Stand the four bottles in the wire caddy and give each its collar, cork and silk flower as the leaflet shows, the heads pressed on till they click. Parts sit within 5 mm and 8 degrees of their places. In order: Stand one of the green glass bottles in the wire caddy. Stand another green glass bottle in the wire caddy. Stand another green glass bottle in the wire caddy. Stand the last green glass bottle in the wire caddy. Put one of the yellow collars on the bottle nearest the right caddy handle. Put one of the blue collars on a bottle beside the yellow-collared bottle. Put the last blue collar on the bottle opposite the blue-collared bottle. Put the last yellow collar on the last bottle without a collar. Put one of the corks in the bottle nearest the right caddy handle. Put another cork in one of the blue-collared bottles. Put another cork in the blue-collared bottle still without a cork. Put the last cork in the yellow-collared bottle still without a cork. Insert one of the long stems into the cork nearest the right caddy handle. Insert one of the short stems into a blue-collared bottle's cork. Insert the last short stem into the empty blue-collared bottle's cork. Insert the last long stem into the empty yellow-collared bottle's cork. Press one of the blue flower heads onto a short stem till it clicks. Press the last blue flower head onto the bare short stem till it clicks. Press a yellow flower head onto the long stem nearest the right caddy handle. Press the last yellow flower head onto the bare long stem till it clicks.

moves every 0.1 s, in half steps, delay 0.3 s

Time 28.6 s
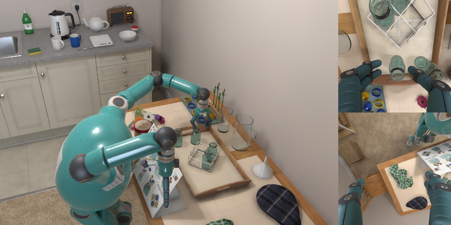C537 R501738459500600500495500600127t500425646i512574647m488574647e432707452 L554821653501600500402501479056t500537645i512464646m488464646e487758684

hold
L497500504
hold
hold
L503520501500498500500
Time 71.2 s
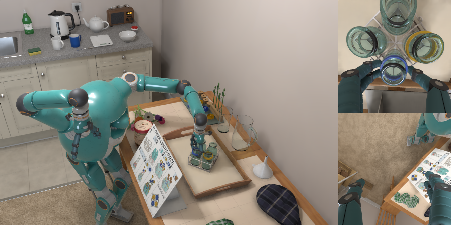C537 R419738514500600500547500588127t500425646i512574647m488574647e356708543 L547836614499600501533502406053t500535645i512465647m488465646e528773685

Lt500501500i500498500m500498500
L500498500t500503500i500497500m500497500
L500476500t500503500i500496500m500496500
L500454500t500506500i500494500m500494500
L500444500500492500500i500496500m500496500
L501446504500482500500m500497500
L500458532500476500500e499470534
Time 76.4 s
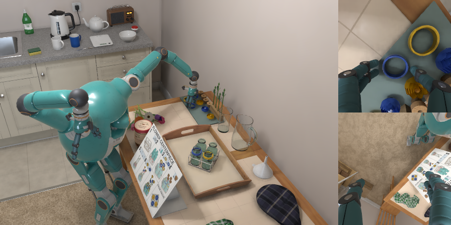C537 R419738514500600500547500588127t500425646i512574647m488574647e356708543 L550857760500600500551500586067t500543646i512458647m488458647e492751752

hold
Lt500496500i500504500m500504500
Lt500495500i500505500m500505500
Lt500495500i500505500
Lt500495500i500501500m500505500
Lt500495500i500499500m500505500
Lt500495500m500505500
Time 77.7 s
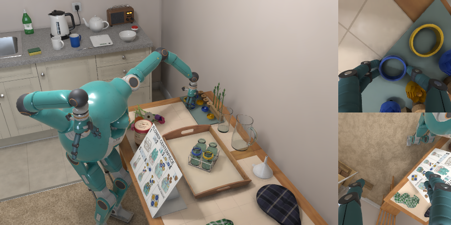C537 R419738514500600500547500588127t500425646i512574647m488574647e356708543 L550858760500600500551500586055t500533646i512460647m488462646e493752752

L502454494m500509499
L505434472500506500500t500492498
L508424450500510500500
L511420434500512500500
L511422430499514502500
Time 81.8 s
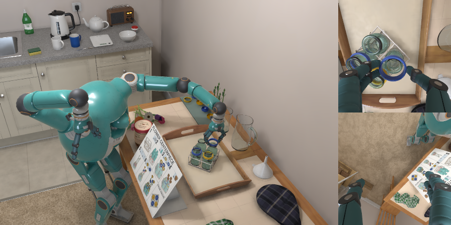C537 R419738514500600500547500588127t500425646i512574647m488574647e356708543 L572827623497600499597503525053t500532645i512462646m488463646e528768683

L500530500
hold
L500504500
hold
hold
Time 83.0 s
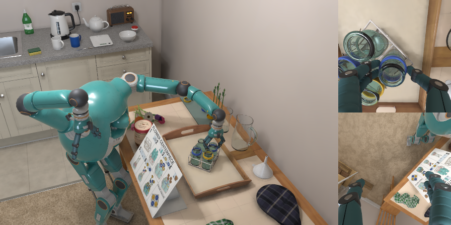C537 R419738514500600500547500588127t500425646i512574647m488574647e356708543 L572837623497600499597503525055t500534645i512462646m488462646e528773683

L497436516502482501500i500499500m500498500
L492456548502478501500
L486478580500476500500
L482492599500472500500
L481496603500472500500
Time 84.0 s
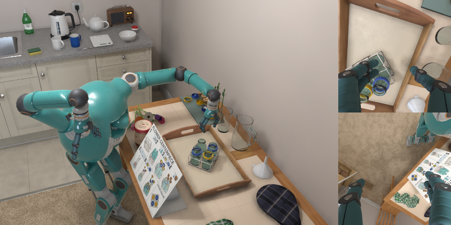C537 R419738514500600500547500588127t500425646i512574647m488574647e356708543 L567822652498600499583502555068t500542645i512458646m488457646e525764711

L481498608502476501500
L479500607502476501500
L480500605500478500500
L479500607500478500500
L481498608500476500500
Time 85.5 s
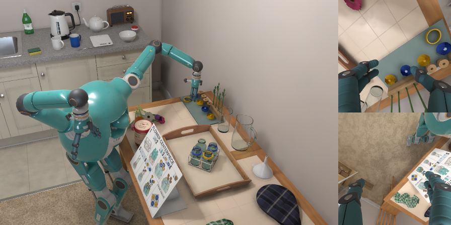C537 R419738514500600500547500588127t500425646i512574647m488574647e356708543 L552825739500600499529501596068t500542645i512458646m488457646e483740753

L484548594502476501500
L485548590503476499500
L486544580503478499500
L487536565501480498500
L491526546501486498500
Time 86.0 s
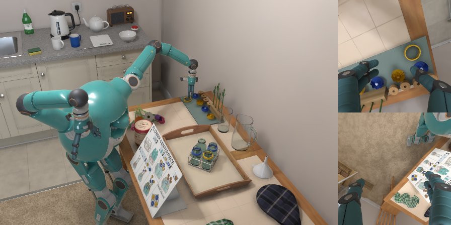C537 R419738514500600500547500588127t500425646i512574647m488574647e356708543 L547836766500600500507500600068t500542645i512458646m488457646e482740754

L494516530502492501500
L497508514502496501500
hold
hold
hold
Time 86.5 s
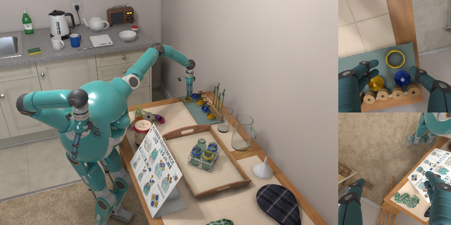C537 R419738514500600500547500588127t500425646i512574647m488574647e356708543 L544844780500600501493499600068t500542645i512458646m488457646e486745754

L498520499498500499500
L498542499
L498556499
L500554500
L500542500
L500528500
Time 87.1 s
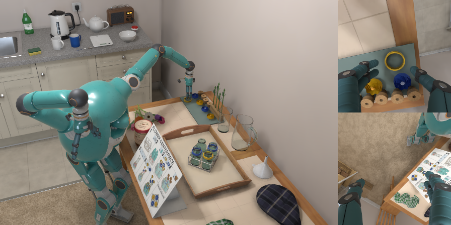C537 R419738514500600500547500588127t500425646i512574647m488574647e356708543 L544848780501600500493500600068t500542645i512458646m488457646e488747754

L500514500
hold
hold
Lt500495500i500505500m500505500
hold
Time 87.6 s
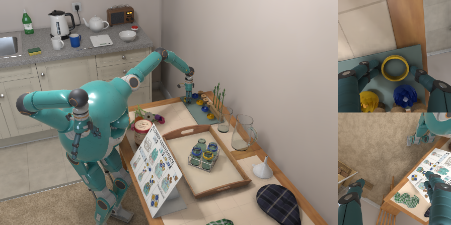C537 R419738514500600500547500588127t500425646i512574647m488574647e356708543 L544858780501600500493500600068t500542645i512458646m488457646e492752753

Lt500495500m500505500
Lt500495500i500505500m500505500
Lt500495500i500505500m500505500
Lt500495500i500505500m500505500
Lt500501500i500505500m500500501
Lt500499500i500501500m500501500
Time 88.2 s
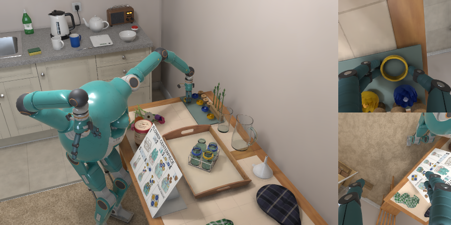C537 R419738514500600500547500588127t500425646i512574647m488574647e356708543 L544858779501600500493500600058t500537645i512462646m488463646e492752753

Lt500495500i500502500m500503500
L500502500t500491499i500504500m500506499
Lt500490498i500506499m500507499
Lm500508499
L500490500t500491498i500507499
L501468498m500509499
L503446486500502500500
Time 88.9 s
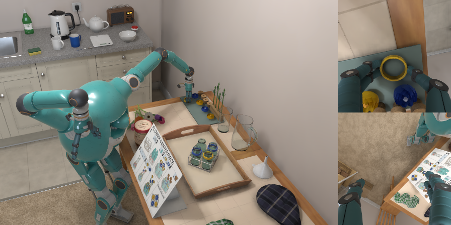C537 R419738514500600500547500588127t500425646i512574647m488574647e356708543 L544858779501600500493500600053t500534645i512464646m488464646e492752753

L503432465500510500500
L504422451499518502500
L505420441499520502500
L506422437497520501500e462468506
L508420433498522499500
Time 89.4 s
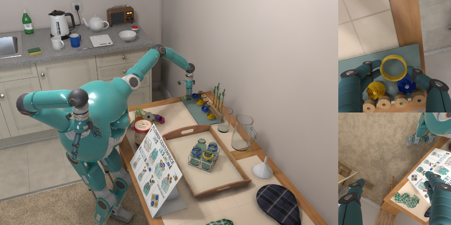C537 R419738514500600500547500588127t500425646i512574647m488574647e356708543 L544848776501600500496500600052t500534645i512465646m488465647e487745754

L506422432500522500500
L506422432499522502500
L507428427497522501500
L507436420497522501500
L507446414499522502500
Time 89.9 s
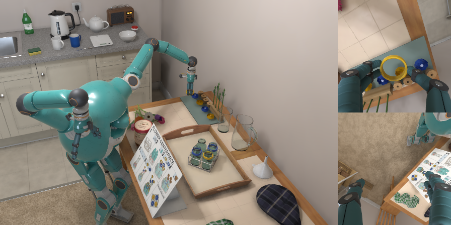C537 R419738514500600500547500588127t500425646i512574647m488574647e356707543 L546826759501600500516500599052t500534645i512465646m488465647e477736755

L508456406499526502500
L509470402499530502500
L510482400497530501500
L509492396497528501500
L509498396498526499500
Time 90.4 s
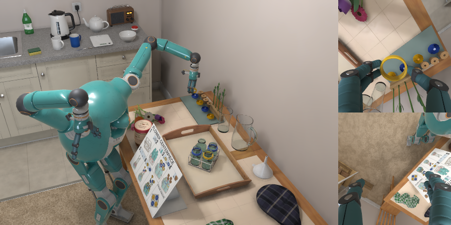C537 R419738514500600500547500588127t500425646i512574647m488574647e356707543 L548809736500600499537501593052t500534645i512465646m488465647e477734754

L511500398498526499500
L511500398499526502500
L509500396499528502500
L509502396498528499500
L509504396498528499500e564534454
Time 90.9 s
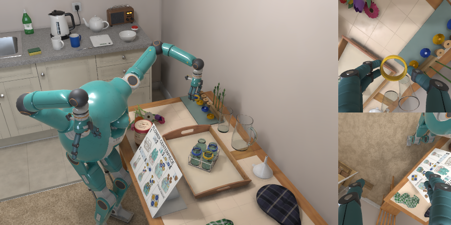C537 R419738514500600500547500588127t500425646i512574647m488574647e356707543 L550807709499600498560502580052t500534645i512465646m488465647e488741751

L509508396498532499500e567536444
L509512398500532500500e564536439
L509520398499530502500
L511522398498528499500
L507528401498528499500
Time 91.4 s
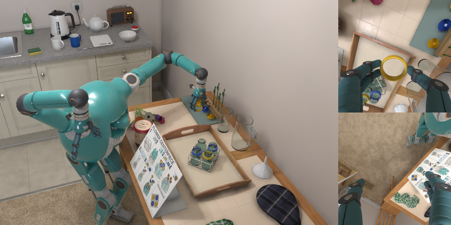C537 R419738514500600500547500588127t500425646i512574647m488574647e356708543 L553807680499600498579503561052t500534645i512465646m488465647e506752740

L509532404498528499500
L509534404498528499500
L508536412500528500500
L506530426500524500500
L505522447498518499500
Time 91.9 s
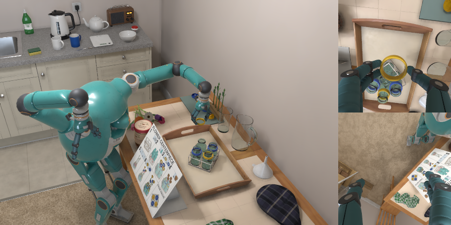C537 R419738514500600500547500588127t500425646i512574647m488574647e356708543 L555814653497600498593503537052t500534645i512465646m488465647e521762720

L504516463498512499500
L503510480500506500500
L501504492
hold
L500498500499500497500
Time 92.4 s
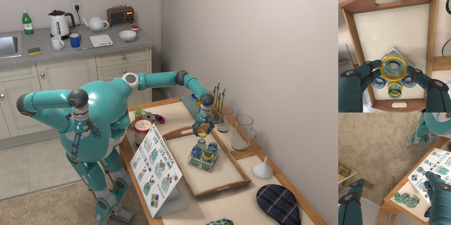C537 R419738514500600500547500588127t500425646i512574647m488574647e357708543 L556821635496600498598504518052t500534645i512465646m488465647e527768704

hold
L500500500500500500500
L500508494
L499522483
L501532479
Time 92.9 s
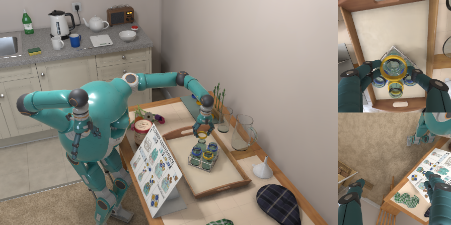C537 R419738514500600500547500588127t500425646i512574647m488574647e357708543 L556821634497600498599503517052t500534645i512465646m488465647e527768704

L500532487
L499536496
L500544500
L500542500
L500534500
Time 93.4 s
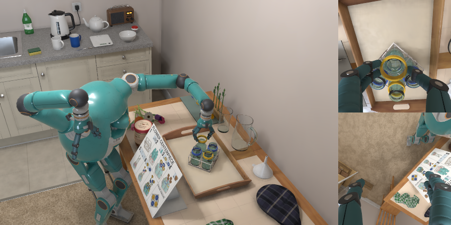C537 R419738514500600500547500588127t500425646i512574647m488574647e357708543 L556827631497600498599503517052t500534645i512465646m488465647e527771700

L500522500
L500510500
hold
hold
L500504500t500493499i500505499m500506499
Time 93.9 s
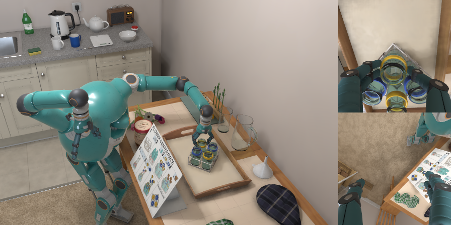C537 R419738514500600500547500588127t500425646i512574647m488574647e357708543 L556836631497600498599503517052t500534645i512465646m488465647e527776700

L500506500t500498500i500502500m500502500
L500504500t500501500i500499500m500499500
L500498500t500502500i500498500m500498500
L500478500t500503500i500497500m500497500
L498456506t500504500i500496500m500496500
L490454530500498500500t500505500i500496500
L482468561500496500500i500498500
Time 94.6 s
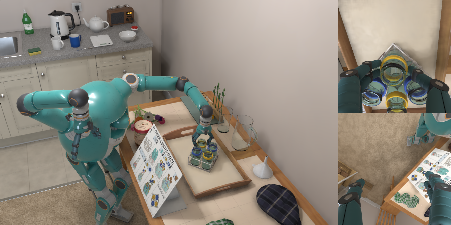C537 R419738514500600500547500588127t500425646i512574647m488574647e357708543 L556837630497600498599503517055t500536645i512463646m488463647e527776700

L475488587501494498500
L471498600501492498500
L472504602502492501500
L480504605503494499500e455466586
L487504608501494498500e447458584
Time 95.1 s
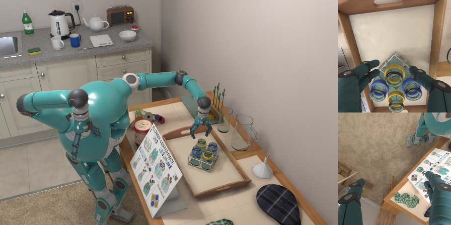C537 R419738514500600500547500588127t500425646i512574647m488574647e356708543 L553828642498600498598502520064t500541645i512460646m488460647e524770713

L494504608500492500500
L504502609502492501500
L509500606503492499500
L515500608501492498500
L519500607501494498500
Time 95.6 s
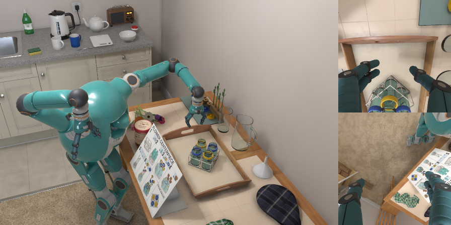C537 R419738514500600500547500588127t500425646i512574647m488574647e356708543 L548829671500600499596500527064t500541645i512460646m488460647e511761736

L522500606501494498500
L522500604501492498500
L522500606503492499500
L520500606503494499500
L521500608501494498500
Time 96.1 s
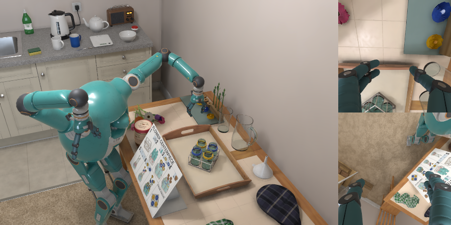C537 R419738514500600500547500588127t500425646i512574647m488574647e356708543 L553829700501600499594499533064t500541645i512460646m488460647e497750748

L521500608501492498500
L522500606501492498500
L522500606503492497500
L529504602503492497500
L537512597501490496500
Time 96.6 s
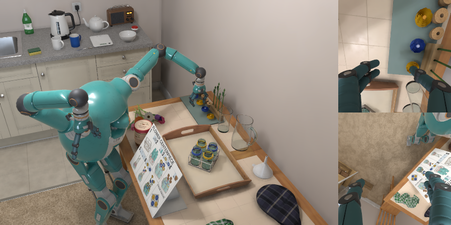C537 R419738514500600500547500588127t500425646i512574647m488574647e356708543 L559830729503600500592497539064t500541645i512460646m488460647e490744751

L553526583501492498500
L567536564501494498500
L570542536e565578463
L561540514503498499500
L547528499503498499500
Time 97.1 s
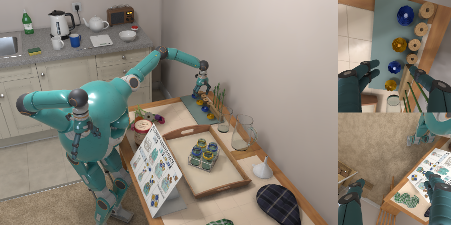C537 R419738514500600500547500588127t500425646i512574647m488574647e356708543 L568832756505600502588495546064t500541645i512460646m488460647e494751750

L529520495503498499500
L516510497
hold
hold
hold
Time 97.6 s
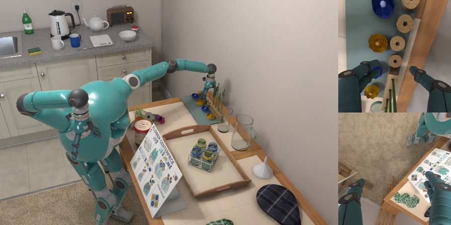C537 R419738514500600500547500588127t500425646i512574647m488574647e356708543 L582841761505600502587495548064t500541645i512460646m488460647e509768740

L500520500t500496500i500504500m500504500
L502540501501498498500t500495500i500505500m500505500
L502552501t500495500m500505500
L502550501t500495500i500505500m500505500
L500540500t500499500i500501500m500501500
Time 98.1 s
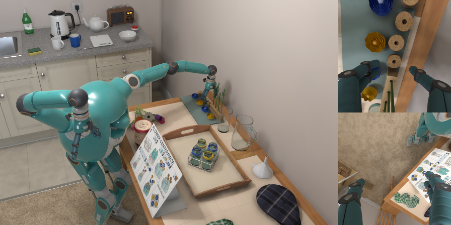C537 R419738514500600500547500588127t500425646i512574647m488574647e356708543 L583845761505600503587494549061t500539645i512461646m488461647e509769739

L500526500t500495500i500504500m500504500
L500512500t500499500i500501500m500501500
Lt500495499i500504499m500504499
L500500500t500501500i500501500m500501500
Lt500501500
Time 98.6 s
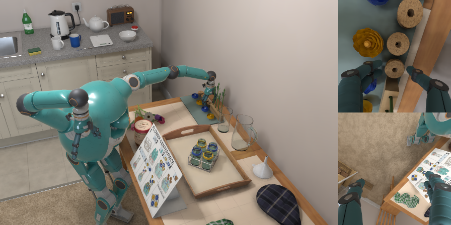C537 R419738514500600500547500588127t500425646i512574647m488574647e356708543 L583855761506600503587493549050t500534645i512466646m488466647e511776737

Lt500497501i500503501m500503501
Li500504500m500505500
Lt500495500i500505500m500505500
Lt500494500i500505500m500505500
Lt500494500i500505500m500505500
Lt500495500i500505500m500505500
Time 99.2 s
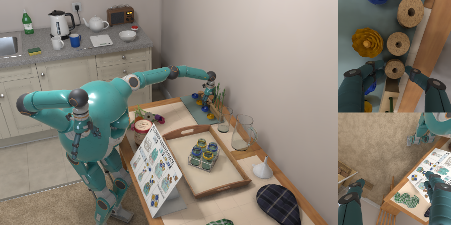C537 R419738514500600500547500588127t500425646i512574647m488574647e356708543 L583855761506600503587493549042t500530646i512471646m488471647e511776736

Lt500497499i500501500m500502499
Lt500494498i500504499m500504499
Lt500490496i500506498m500507498
Lt500490497i500508498m500508498
L500496500t500490497m500509498
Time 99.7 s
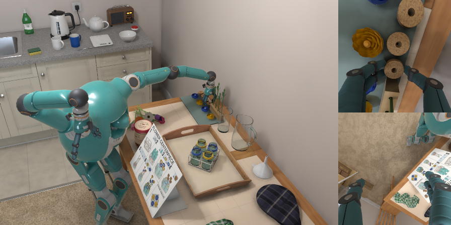C537 R419738514500600500547500588127t500425646i512574647m488574647e356708543 L583855761506600503587493549036t500526646i512474647m488474647e511776736

L500476500i500509498
L497452501
L487432502
L472420503
L456412504
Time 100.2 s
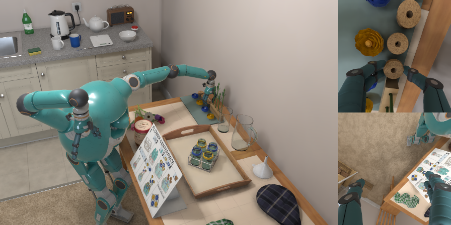C537 R419738514500600500547500588127t500425646i512574647m488574647e356708543 L583851761506600503587493549034t500525645i512474647m488475647e511775737

L447410501
L444412484
L450420460
L464440431
L478462406
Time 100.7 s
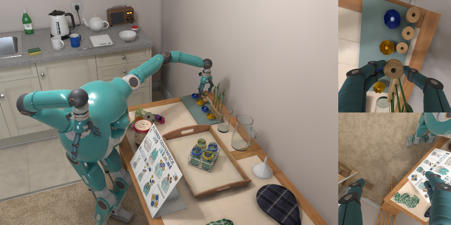C537 R419738514500600500547500588127t500425646i512574647m488574647e356708543 L573829762507600504587492549034t500525645i512474647m488475647e499755748

L489482393497500503500
L496492391
L499500390
L499500390
L500500391
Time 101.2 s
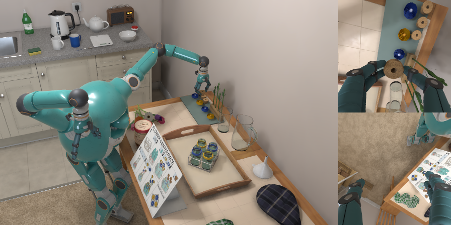C537 R419738514500600500547500588127t500425646i512574647m488574647e356708543 L566817739506600503587494549034t500525645i512474647m488475647e489743751

L500500391
L501500389499502502500
L500500391e549534466
L500500391e549528459
L500500391
